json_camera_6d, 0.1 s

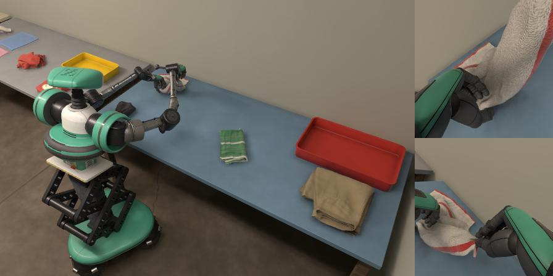R -190 -382 2073, 1 52 86, 18 -84 51, 0, tips 16 41 124, 23 54 127, 5 50 126, -13 47 122, -28 49 109. L -311 -328 2232, 18 73 66, -60 61 -51, 25, tips 15 -27 124, 21 -66 126, 4 -68 125, -13 -67 122, -27 -69 109. Base. Camera 1296, -3 -73 -68
{"right": {"position": [-0.190, -0.382, 2.073], "rotation": [-0.984, -0.144, 0.101, 0.176, -0.844, 0.506], "gripper": 0.000, "thumb": [0.016, 0.041, 0.124], "index": [0.023, 0.054, 0.127], "middle": [0.005, 0.050, 0.126], "ring": [-0.013, 0.047, 0.122], "little": [-0.028, 0.049, 0.109]}, "left": {"position": [-0.311, -0.328, 2.232], "rotation": [0.776, 0.307, -0.551, -0.605, 0.611, -0.510], "gripper": 0.025, "thumb": [0.015, -0.027, 0.124], "index": [0.021, -0.066, 0.126], "middle": [0.004, -0.068, 0.125], "ring": [-0.013, -0.067, 0.122], "little": [-0.027, -0.069, 0.109]}, "base": [0.000, 0.000, 0.000]}

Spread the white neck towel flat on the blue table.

{"right": {"position": [-0.190, -0.382, 2.073], "rotation": [-0.984, -0.145, 0.101, 0.176, -0.845, 0.506], "gripper": 0.000, "thumb": [0.021, 0.083, 0.098], "index": [0.018, 0.024, 0.111], "middle": [0.005, 0.036, 0.118], "ring": [-0.013, 0.047, 0.122], "little": [-0.028, 0.049, 0.109]}, "left": {"position": [-0.313, -0.325, 2.232], "rotation": [0.776, 0.306, -0.551, -0.605, 0.608, -0.514], "gripper": 0.016, "thumb": [0.015, -0.030, 0.124], "index": [0.021, -0.060, 0.126], "middle": [0.004, -0.062, 0.125], "ring": [-0.013, -0.061, 0.122], "little": [-0.027, -0.064, 0.109]}, "base": [0.000, 0.000, 0.000]}
